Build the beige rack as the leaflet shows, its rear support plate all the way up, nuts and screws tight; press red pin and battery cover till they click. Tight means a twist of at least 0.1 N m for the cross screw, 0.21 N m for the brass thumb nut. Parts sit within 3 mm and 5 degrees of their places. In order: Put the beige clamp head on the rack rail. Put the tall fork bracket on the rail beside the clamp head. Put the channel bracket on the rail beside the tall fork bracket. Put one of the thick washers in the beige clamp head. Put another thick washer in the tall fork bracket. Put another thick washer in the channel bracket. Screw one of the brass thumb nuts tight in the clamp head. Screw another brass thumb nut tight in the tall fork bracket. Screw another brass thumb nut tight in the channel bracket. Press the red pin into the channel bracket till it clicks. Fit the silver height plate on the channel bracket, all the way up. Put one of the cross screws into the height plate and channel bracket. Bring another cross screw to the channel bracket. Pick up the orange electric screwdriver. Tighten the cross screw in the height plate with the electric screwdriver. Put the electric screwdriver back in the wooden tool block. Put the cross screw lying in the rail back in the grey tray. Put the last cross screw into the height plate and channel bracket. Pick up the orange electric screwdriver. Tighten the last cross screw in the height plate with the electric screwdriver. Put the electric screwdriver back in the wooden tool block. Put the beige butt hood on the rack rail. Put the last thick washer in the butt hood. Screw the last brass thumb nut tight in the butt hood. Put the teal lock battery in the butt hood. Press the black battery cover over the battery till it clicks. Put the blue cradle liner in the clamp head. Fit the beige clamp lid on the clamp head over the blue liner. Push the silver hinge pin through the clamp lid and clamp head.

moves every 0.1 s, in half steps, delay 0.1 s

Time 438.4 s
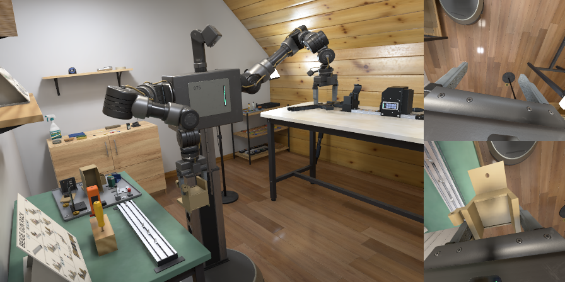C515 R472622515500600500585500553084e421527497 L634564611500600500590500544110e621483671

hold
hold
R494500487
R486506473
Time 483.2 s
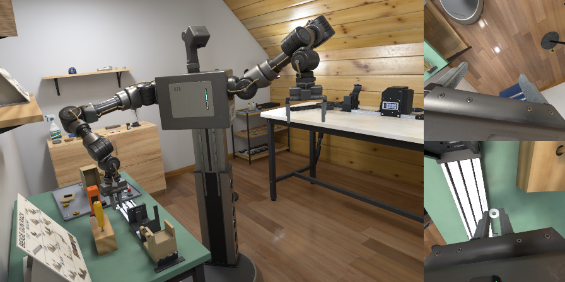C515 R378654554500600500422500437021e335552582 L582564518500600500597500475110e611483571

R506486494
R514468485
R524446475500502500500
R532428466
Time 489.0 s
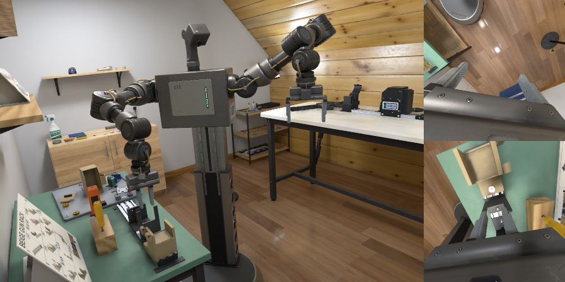C515 R427625502500600499411500454031e387533543 L582564518500600500597500475110e612482571

R416494599501538498500e387488551
R413506597503538499500e389504556
R411512593503540499500e394508562
R408508587502538501500
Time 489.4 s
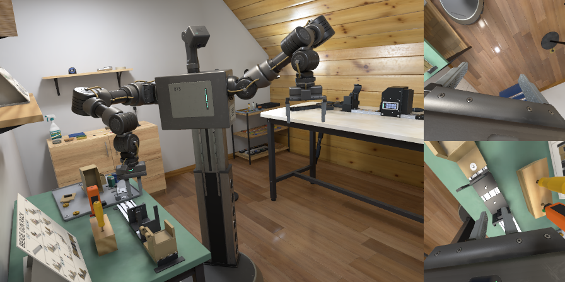C515 R411624520500600499403500476031e365530552 L582564518500600500597500475110e611483571

R406510586502540501500
R402508581503538499500
R401512578501538498500
R398520571500538500500
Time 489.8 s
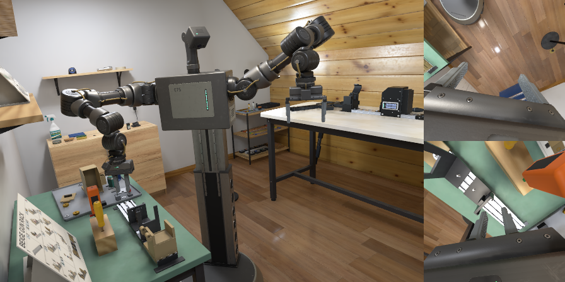C515 R393625536500600500400500502031e347531566 L582564518500600500597500475110e611483571

R398528567500538500500e427514594
R398536560502538501500
R396542556502538501500
R395546553500536500500
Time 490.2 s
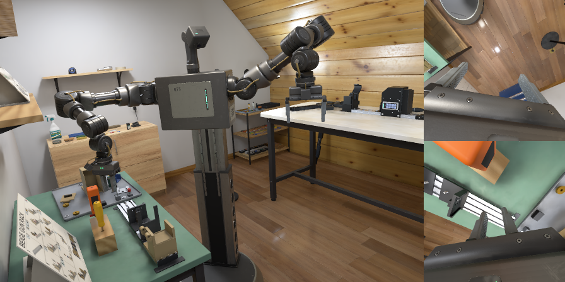C515 R376629548500600499403500524031e332534584 L582564518500600500597500475110e611483571

R393546549500536500500
R390546546500536500500
R388546542500536500500
R391544537500534500500
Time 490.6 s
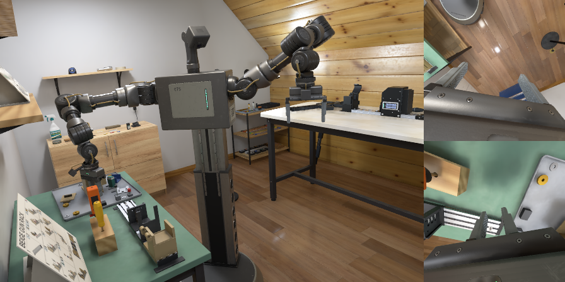C515 R353639559500600500413500550031e323539602 L582564518500600500597500475110e611483571

R390544534499534502500
R386544529499536502500
R386544526499536502500
R390542520500532500500
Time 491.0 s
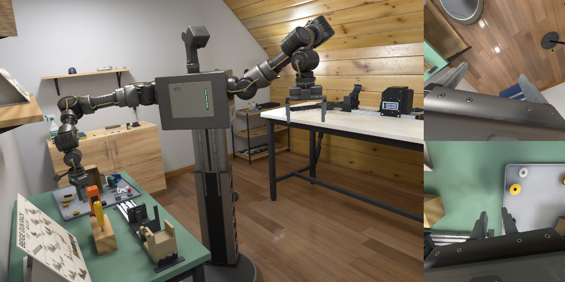C515 R332648566500600500427500569031e320543614 L582564518500600500597500475110e611483571

R398540518500530500500
R416532512499524502500
R436524508499518502500
R465512504499510502500
